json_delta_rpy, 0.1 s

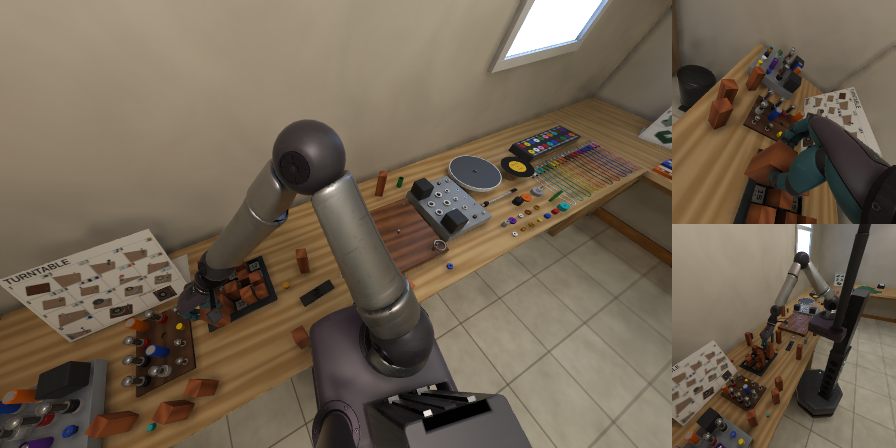R 258 458 255, 0 0 -100, -10 99 0, 35, tips 15 20 124, 24 70 125, 6 70 125, -10 42 56, -22 41 51. Base. Camera 12 139 925, 56 -13 -82, -23 -97 0

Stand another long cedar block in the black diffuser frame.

{"arm": {"position": {"x": 23.4, "y": 1.5, "z": 2.6}, "rotation": {"roll": 0.0, "pitch": 0.1, "yaw": 1.1}, "grip": 0.21, "ring": {"ring_x": 0.4, "ring_y": 1.7, "ring_z": -0.7}}}
